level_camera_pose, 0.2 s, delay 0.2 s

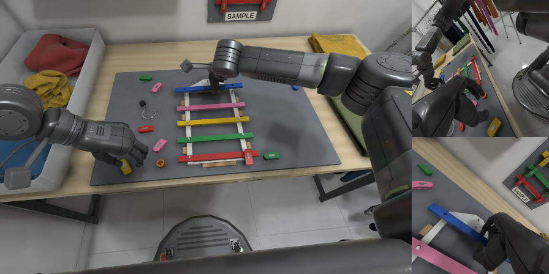R 32 475 490, 0 100 0, -9 0 100, 6, tips 18 32 106, 18 61 108, 6 45 62, -10 42 56, -22 41 51. L -186 416 180, 0 100 0, -99 0 -16, 31, tips 15 -24 125, 23 -70 125, 6 -70 125, -10 -40 66, -22 -39 60. Base. Head -5 54. Camera 521, 1 86 52, 100 -1 0
R508619372500600500491500600006t500500500i500500500m500500500r500500500l500500500 L453604295500600500401500484031t500500500i500500500m500500500r500500500l500500500 B500500500 E500500

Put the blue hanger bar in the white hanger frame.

R508620372500600500490500600000t500505497i501494497l501500501 Lt501500500l500500499
